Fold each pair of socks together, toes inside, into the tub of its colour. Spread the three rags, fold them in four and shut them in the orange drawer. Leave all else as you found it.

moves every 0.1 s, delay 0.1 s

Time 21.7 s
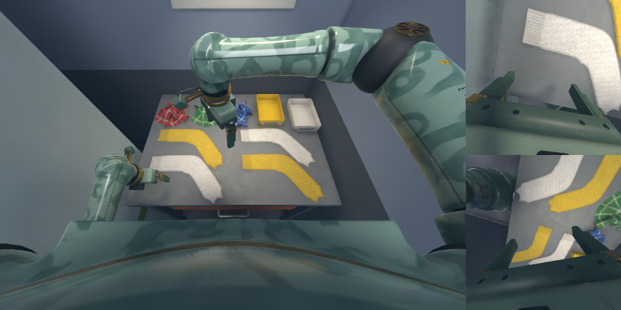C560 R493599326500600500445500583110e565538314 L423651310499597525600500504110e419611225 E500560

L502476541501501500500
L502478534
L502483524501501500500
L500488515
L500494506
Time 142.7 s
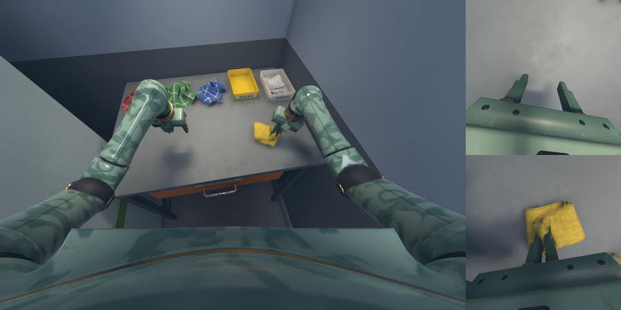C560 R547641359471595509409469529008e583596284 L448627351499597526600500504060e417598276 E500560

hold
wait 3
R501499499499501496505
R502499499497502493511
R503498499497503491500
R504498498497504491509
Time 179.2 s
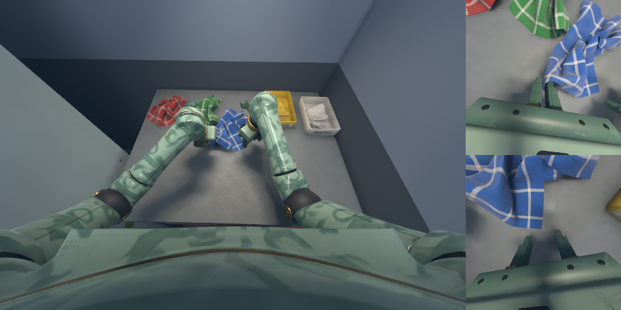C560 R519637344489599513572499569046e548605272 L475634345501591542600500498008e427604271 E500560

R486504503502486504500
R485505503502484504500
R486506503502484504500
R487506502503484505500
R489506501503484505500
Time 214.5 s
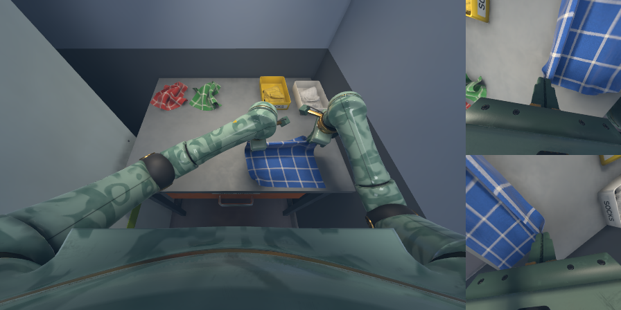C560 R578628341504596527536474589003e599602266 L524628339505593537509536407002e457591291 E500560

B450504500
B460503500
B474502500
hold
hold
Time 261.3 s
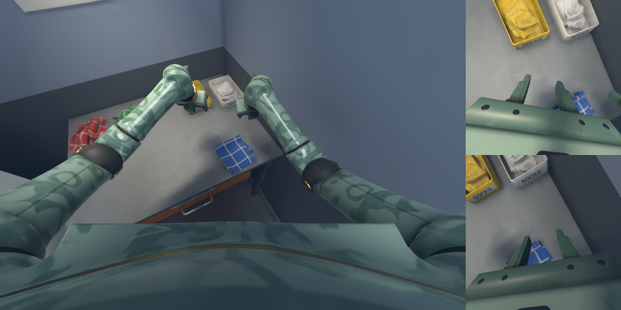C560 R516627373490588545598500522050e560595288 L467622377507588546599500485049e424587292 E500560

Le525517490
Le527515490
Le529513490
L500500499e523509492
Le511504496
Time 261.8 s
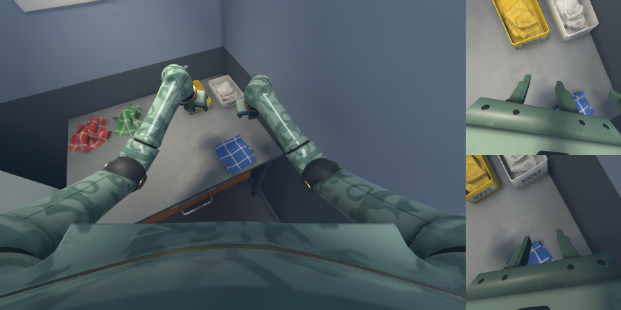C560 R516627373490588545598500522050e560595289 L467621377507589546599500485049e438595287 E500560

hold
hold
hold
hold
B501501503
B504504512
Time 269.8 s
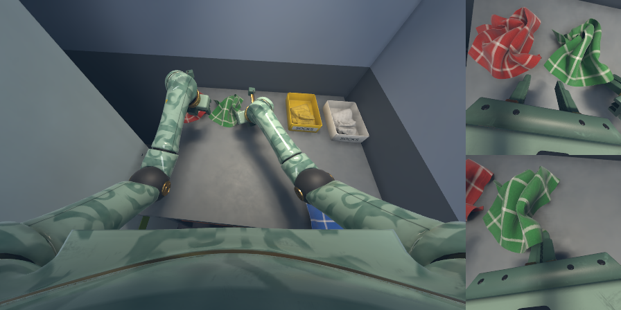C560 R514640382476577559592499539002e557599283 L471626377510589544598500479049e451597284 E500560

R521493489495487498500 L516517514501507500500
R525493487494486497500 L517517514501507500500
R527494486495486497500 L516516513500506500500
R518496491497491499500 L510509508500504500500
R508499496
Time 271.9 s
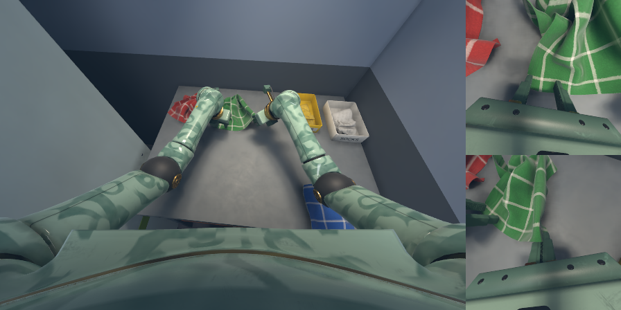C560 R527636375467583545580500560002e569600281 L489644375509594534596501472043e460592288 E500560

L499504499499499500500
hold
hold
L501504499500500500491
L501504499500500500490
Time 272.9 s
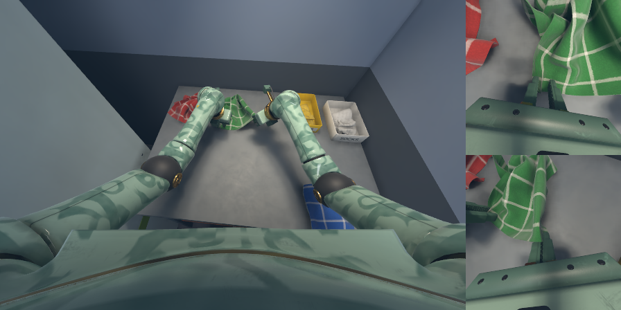C560 R527636375467583545580500560002e569601281 L490644375509594533596500472020e460592288 E500560

L501504498499500500493
L502504498499500500493
hold
hold
hold
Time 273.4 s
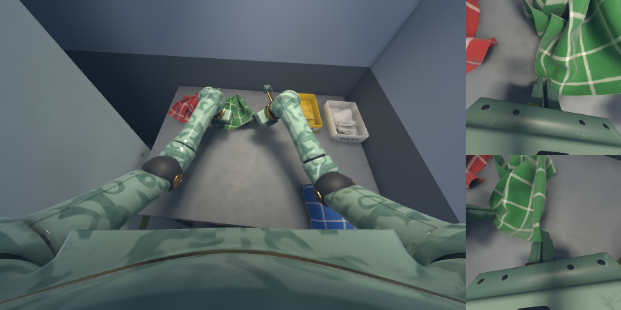C560 R528636375467583545580500560002e569601281 L490644374509594533596500473005e460592288 E500560

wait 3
Le496500501
L501504499500501500500e490499504
Le486498506
Le485496507
Le487496506
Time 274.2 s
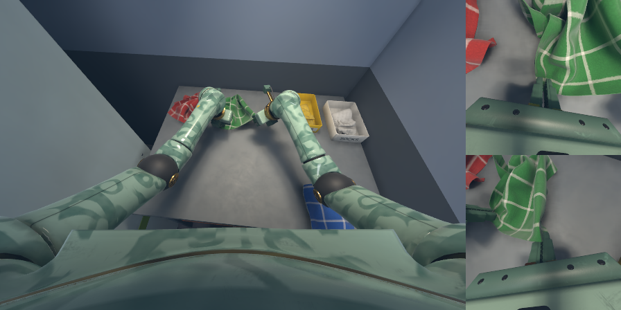C560 R528636375467583545580500560002e569601281 L491644374509594534596501472005e457591289 E500560

L499504499
hold
hold
R502494497502498496500 L493493498503500501500
R504488495504496492500 L487481498506499502500
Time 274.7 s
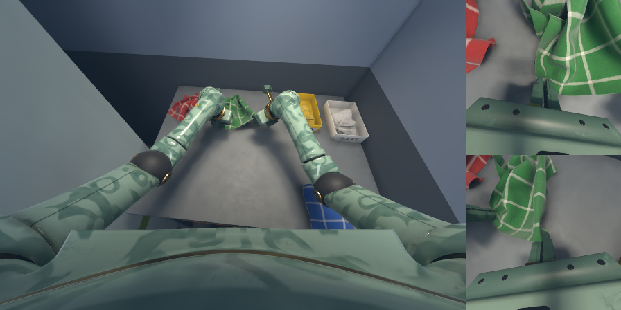C560 R528636375467583545580500560002e569600281 L491645374510594534596500472005e454590291 E500560

R503482494506495490500 L486470499509499502495
R502478496506495490500 L488466500509500502500
R502473499507494489500 L490462502509500502500
R501467503507493488500 L492458504509500502500
R500459504508493487500 L494455504510500502500e493498502
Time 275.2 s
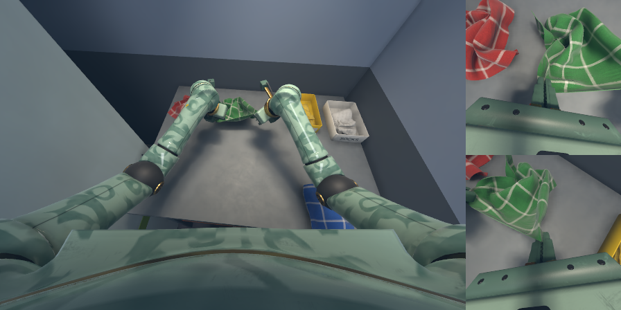C560 R529627373476582551573480565002e571601280 L485630374506588547596508473002e447596286 E500560

R499454504508494487500 L494452505510500503500e494496505
R499452505508494488500 L494451505510500503500
R499454505507494488500 L495452506509500503500
R498456505507494489500 L496454506508500502500
R498459505506495490500 L496458505507500502500
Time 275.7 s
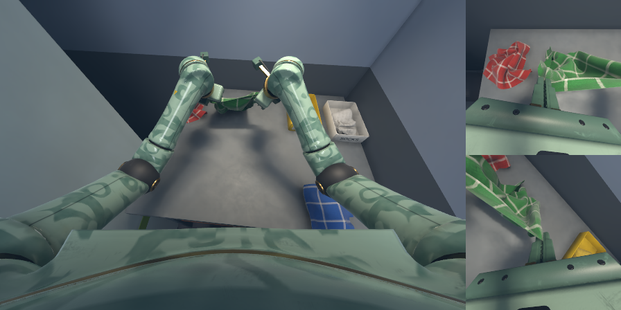C560 R529603375488578561558455568002e569595287 L482604376503579562595516475002e445594288 E500560

R498460506506495490500 L496459505507500502500
R498460507506495491500 L497460505506500502500
R498461508506495491500 L497461506506500502500
R498461509506495491500 L497462506507500502500e500486511
R497462509506495490500 L497462506507500501500e499486511
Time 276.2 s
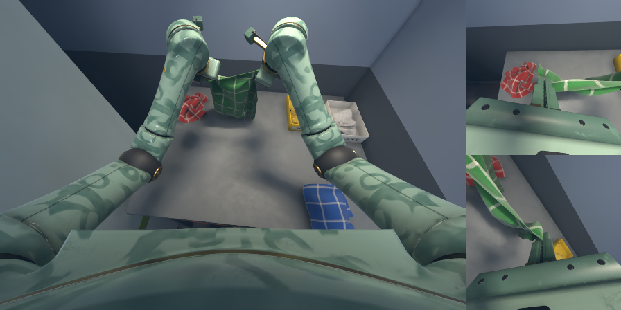C560 R528582378495572569542439567002e566587295 L480583379500571570595522477002e448588293 E500560

R497466508506496491500 L498466506506500501500e500487510
R498478505504497494500 L499478504504500501500
hold
hold
L500500499
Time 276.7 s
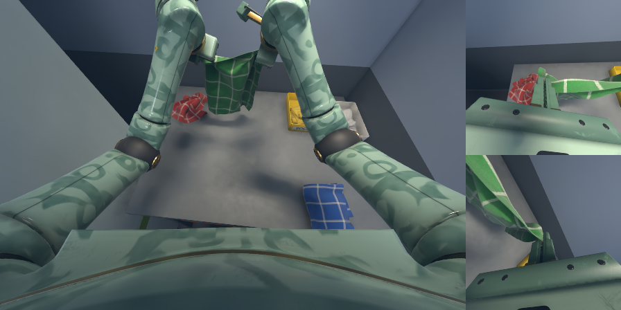C560 R526569382500567574530429564002e565579301 L479570382499565576594526479002e447583297 E500560

hold
hold
hold
hold
hold
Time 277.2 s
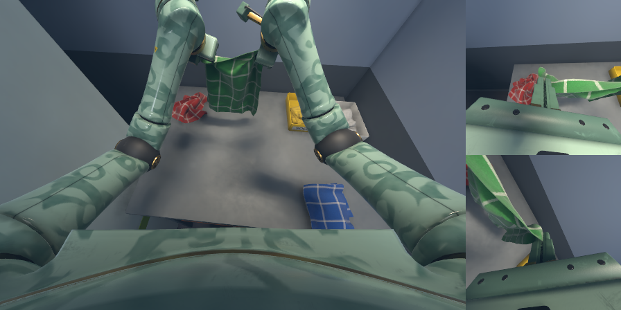C560 R526569382500567574530429564002e565580301 L479570382499565576594526479002e447583297 E500560

hold
hold
hold
hold
hold
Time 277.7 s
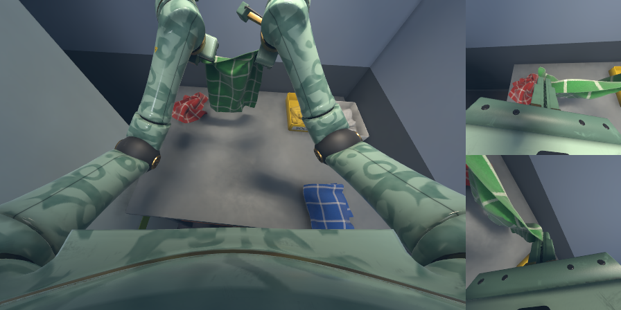C560 R526569382500567574530429564002e565580301 L479570382499565576594526479002e447583297 E500560

hold
hold
hold
hold
hold
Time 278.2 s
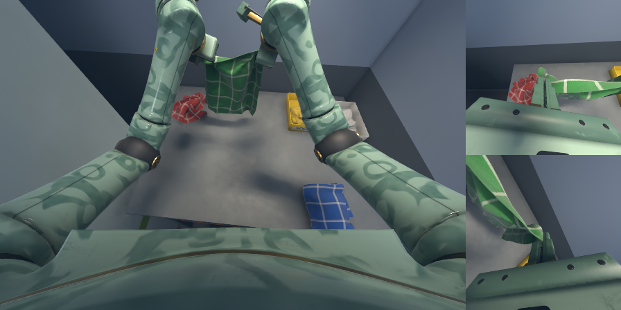C560 R526569382500567574530429564002e565580301 L479570382499565576594526479002e448583297 E500560

hold
hold
hold
hold
hold
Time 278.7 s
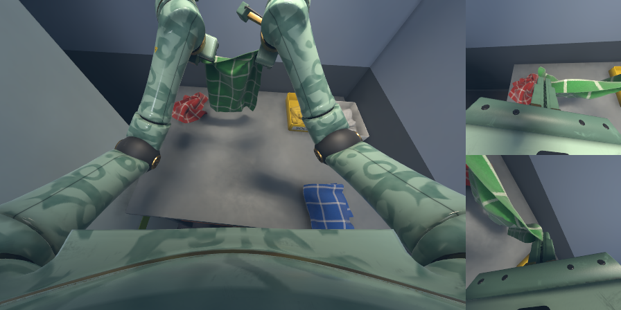C560 R526569382500567574530429564002e565580301 L479570382499565576594526479002e448583297 E500560

hold
hold
hold
hold
hold
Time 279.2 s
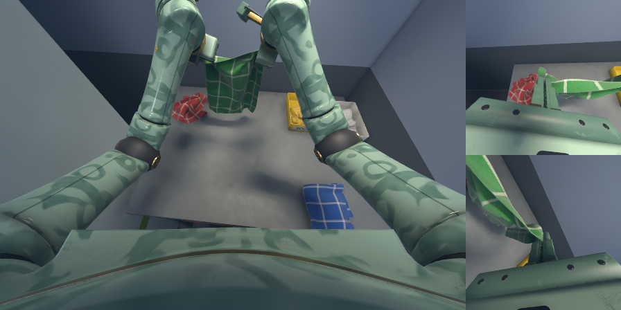C560 R526569382500567574530429564002e565580301 L479570382499565576594526479002e448583297 E500560

hold
hold
hold
hold
hold
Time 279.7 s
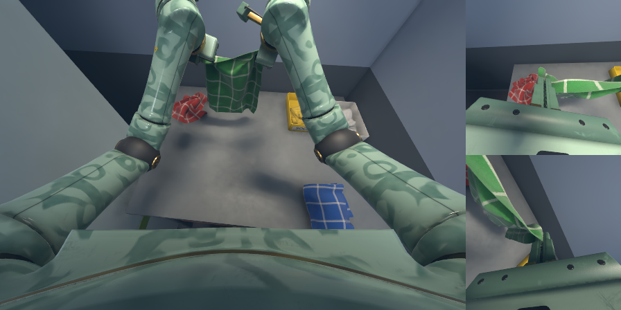C560 R526569382500567574530429564002e565580301 L479570382499565576594526479002e448583297 E500560

hold
hold
hold
hold
hold
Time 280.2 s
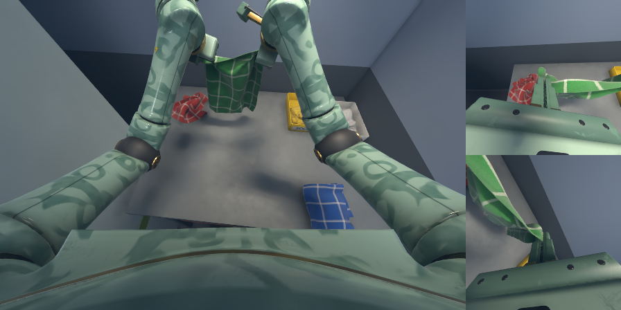C560 R526569382500567574530429564002e565580301 L479570382499565576594526479002e448583297 E500560

hold
hold
hold
B498499499
B490496496
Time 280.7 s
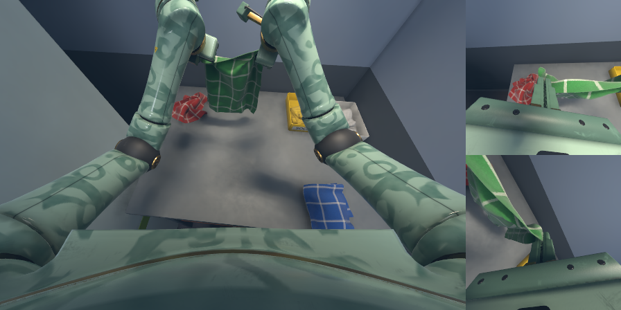C560 R526569382500567574530429564002e565580301 L479570382499565576594526479002e448583297 E500560

B478491490
B465486485
B455482480
B450480479
B451480479
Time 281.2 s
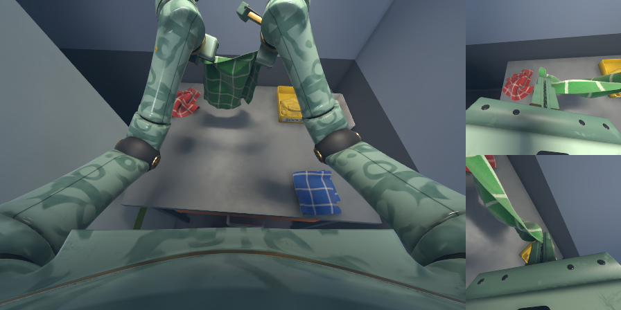C560 R526569382500567574530429564002e565580300 L479570382499565576594526479002e448583297 E500560

B457483481
B467487485
B481492492
hold
hold
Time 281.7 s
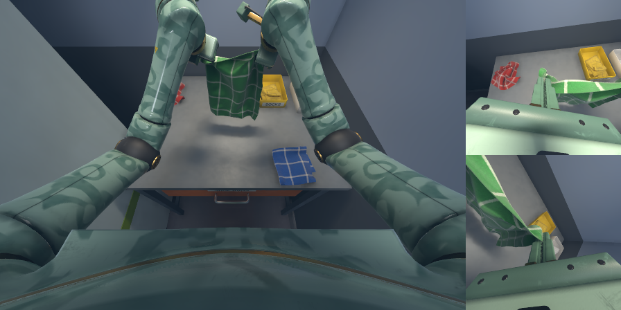C560 R526568382499567575530429564002e564580302 L479569382499565576594526479002e447583298 E500560

hold
hold
hold
hold
hold
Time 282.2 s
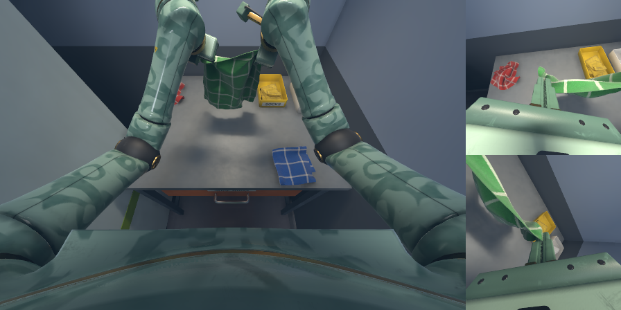C560 R526569382500567574530429564002e565580301 L479570382499565576594526479002e447583297 E500560

hold
hold
hold
hold
hold
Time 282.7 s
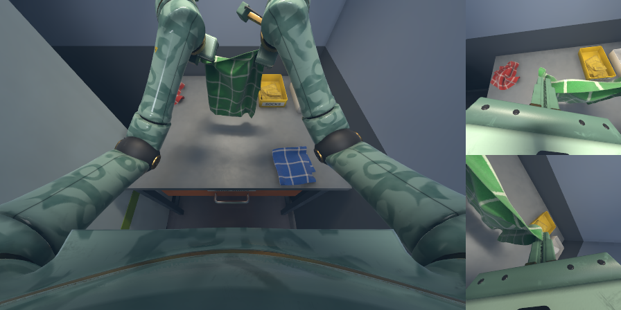C560 R526569382500567574530429564002e565580301 L479570382499565576594526479002e447583297 E500560

hold
hold
hold
hold
hold
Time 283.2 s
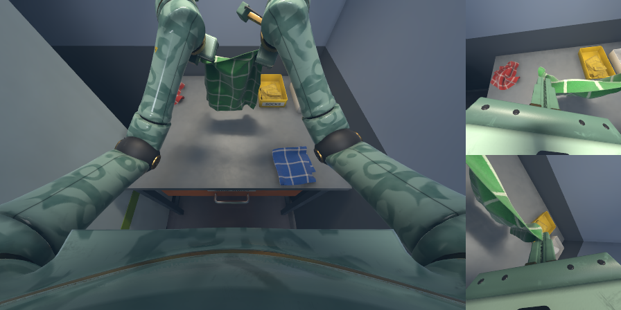C560 R526569382500567574530429564002e565580301 L479570382499565576594526479002e448583297 E500560

hold
hold
hold
hold
hold
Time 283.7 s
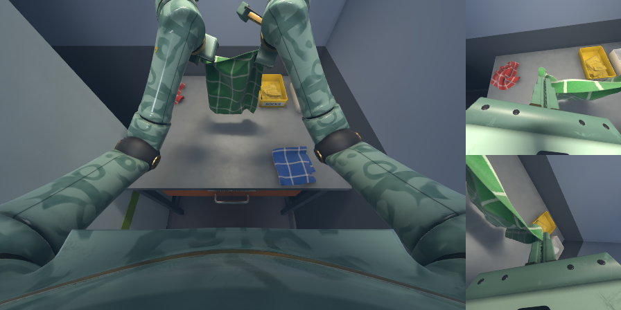C560 R526569382500567574530429564002e565580301 L479570382499565576594526479002e448583297 E500560

hold
hold
hold
hold
hold
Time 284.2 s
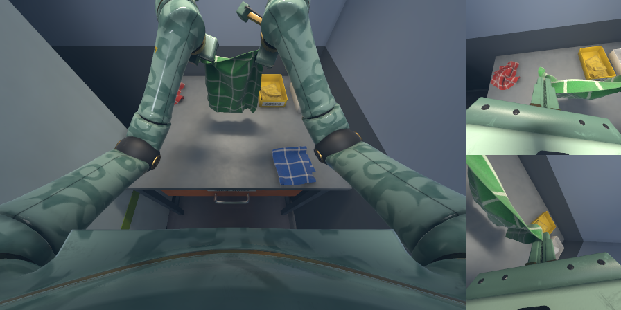C560 R526569382500567574530429564002e565580301 L479570382499565576594526479002e448583297 E500560

hold
hold
hold
hold
hold
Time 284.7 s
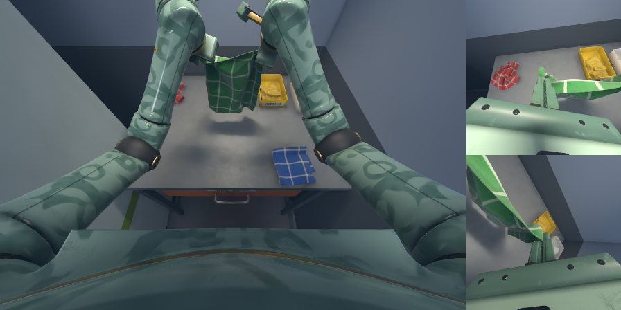C560 R526569382500567574530429564002e565580301 L479570382499565576594526479002e448583297 E500560

hold
hold
hold
hold
R502513492499499499500 L496511491500498497500
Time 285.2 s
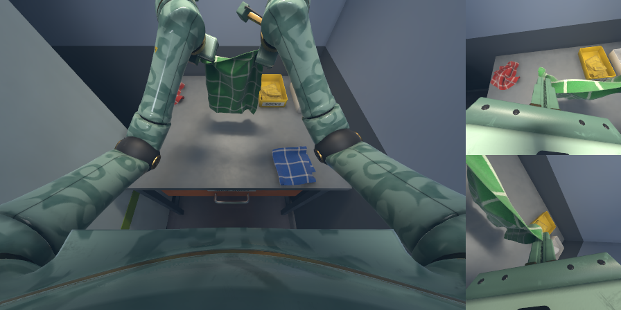C560 R526569382500567574530429564002e565580301 L479570382499565576594526479002e448583297 E500560

R504526483498498498500 L492523482499496495500
R503531473497497497500 L493529473496496496500
R502528466496497497500 L497527467494498499500
R501526465496498497500 L500526467494500501500
R501523468496498498500 L500524470494500501500
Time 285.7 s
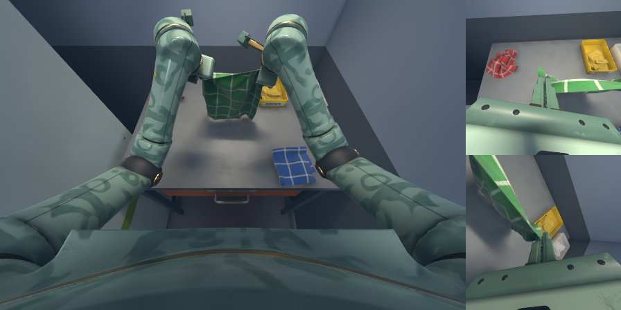C560 R527581372499570572525431568002e568589293 L477580371500568573596520482002e447593288 E500560

R500522472495499499500 L499522473494500500500
R500521474495499499500 L499521475495500500500e502514481
R500521475496499499500 L500521475495500501500e500513481
R501522474496499498500 L500522474495500501500e502513480
R501523473495499498500 L500524474493500500500e504514479
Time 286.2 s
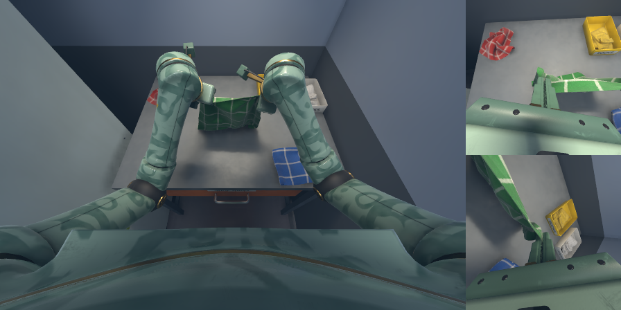C560 R528593357499575566521435573002e569599283 L477593357500575567596518480002e449602277 E500560

R500525473495498499500 L500525473492500500500
R500527472495498499500e508513478 L500527472492500501500
R500528471495498498500e510511478 L500528472492500501500
R500528471495498498500 L500529472492500500500
R500529471495498499500 L499529471492500500500
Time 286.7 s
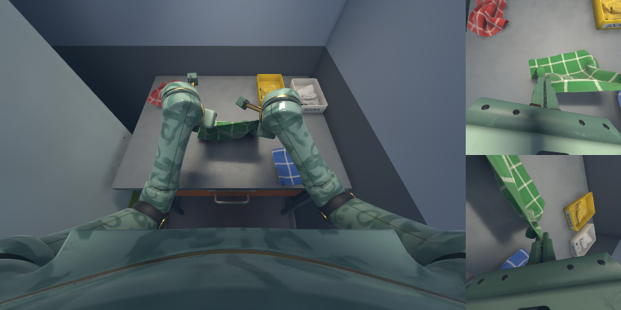C560 R528606343499580560517441579002e572607271 L477606343500583556596516478002e451609265 E500560

R500530471495498499500 L499529471492500500500
R500529471495498499500 L500528471492500500500
R500529470494498498500 L500529471491500501500
R500529469495498498500 L500529471491500501500e496505476
R500529469495498499500 L500530470491500500500e495505476
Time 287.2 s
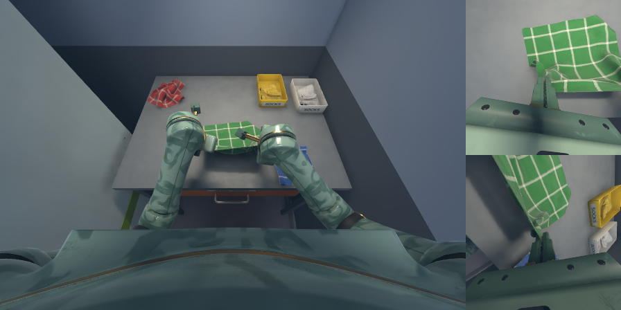C560 R528622327500585553513448584002e578611258 L477622328500590544596512476002e451614251 E500560

R500529468495497499500 L500529469490500500500e496504476
R500528469495497499500 L500528470490500500500
R500526470495498499500 L500527471490500500500
R500522473496499500500 L500524473491500500500
R500518477497500500500 L500520477493500500500
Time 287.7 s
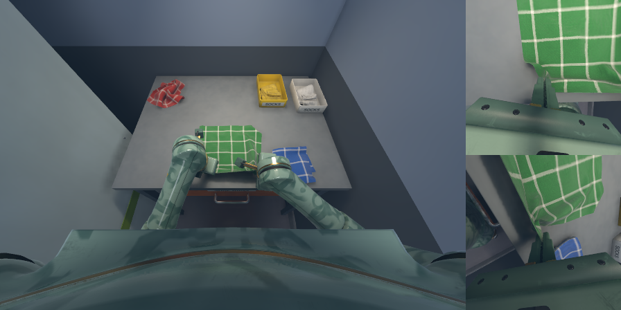C560 R528637311500589545508455589002e585612247 L477637312500596528596508474002e449616238 E500560

R500511486498500500500 L500512486496500500500
R500504495
hold
hold
hold
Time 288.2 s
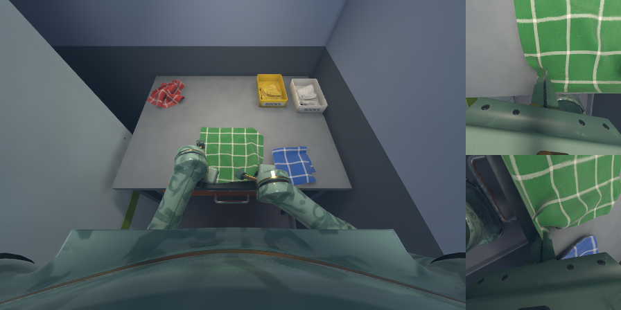C560 R528643305500590543508457590002e588612243 L477643306500598521596506474002e448616234 E500560

hold
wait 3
R501500499499500500500 L500503500501495496500
R503500498498500500510 L500506499503490493510
R503500498497500500509 L499505498502492495509
R503499498496500500520 L497502498501497498510
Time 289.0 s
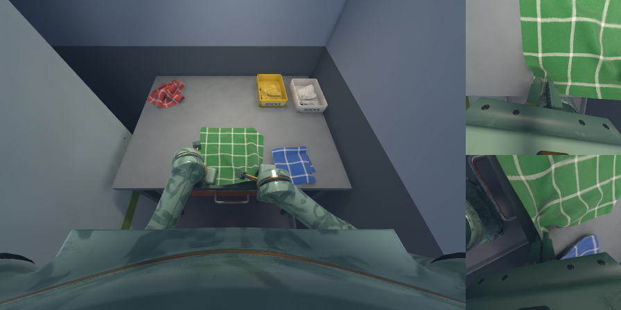C560 R529643304500591541508459591012e588612243 L477645306503597524598501483012e446616232 E500560

R504499498496500500500 L495500499
R505499497496500500500 L494500499500500500520
R509499495497500500500 L493500498
R514500494497500500500 L493500498500500500514
R517501494496500500500 L493500499e491500500
